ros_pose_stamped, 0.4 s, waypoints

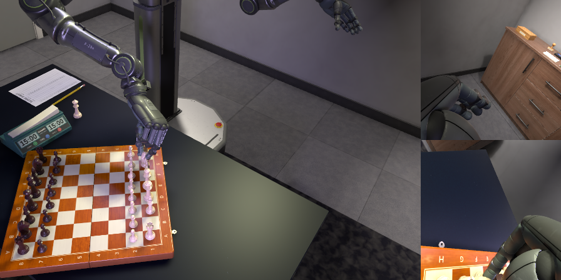R 423 -696 825, 10 -49 -86, 99 8 6, 1, tips 18 41 148, 19 66 149, 7 52 84, -12 48 74, -25 47 68. L 648 320 944, 68 -46 -57, -45 -88 18, 114, tips 18 13 147, 25 -124 148, 5 -124 149, -15 -125 145, -33 -123 122. Camera 963 -1270 1580, -37 65 -66, 82 56 9
right_pose: {position: {x: 0.4230, y: -0.6956, z: 0.8248}, orientation: {x: 0.660, y: 0.705, z: -0.152, w: 0.211}}
right_gripper: {position: 0.0006}
right_thumb: {thumb_x: 0.0178, thumb_y: 0.0408, thumb_z: 0.1478}
right_index: {index_x: 0.0191, index_y: 0.0662, index_z: 0.1493}
right_middle: {middle_x: 0.0075, middle_y: 0.0523, middle_z: 0.0840}
right_ring: {ring_x: -0.0117, ring_y: 0.0481, ring_z: 0.0741}
right_little: {little_x: -0.0249, little_y: 0.0470, little_z: 0.0675}
left_pose: {position: {x: 0.6481, y: 0.3199, z: 0.9443}, orientation: {x: 0.870, y: -0.165, z: 0.425, w: 0.185}}
left_gripper: {position: 0.1142}
left_thumb: {thumb_x: 0.0179, thumb_y: 0.0126, thumb_z: 0.1470}
left_index: {index_x: 0.0251, index_y: -0.1241, index_z: 0.1484}
left_middle: {middle_x: 0.0048, middle_y: -0.1245, middle_z: 0.1491}
left_ring: {ring_x: -0.0149, ring_y: -0.1253, ring_z: 0.1446}
left_little: {little_x: -0.0334, little_y: -0.1229, little_z: 0.1224}

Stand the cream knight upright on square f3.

right_pose: {position: {x: 0.4230, y: -0.6956, z: 0.8548}, orientation: {x: 0.657, y: 0.707, z: -0.151, w: 0.212}}
right_gripper: {position: 0.0000}
right_thumb: {thumb_x: 0.0189, thumb_y: 0.0525, thumb_z: 0.1449}
right_index: {index_x: 0.0206, index_y: 0.0566, index_z: 0.1462}
right_middle: {middle_x: 0.0075, middle_y: 0.0524, middle_z: 0.0786}
right_ring: {ring_x: -0.0116, ring_y: 0.0486, ring_z: 0.0702}
right_little: {little_x: -0.0248, little_y: 0.0473, little_z: 0.0635}
left_pose: {position: {x: 0.6483, y: 0.3200, z: 0.9445}, orientation: {x: 0.870, y: -0.165, z: 0.425, w: 0.186}}
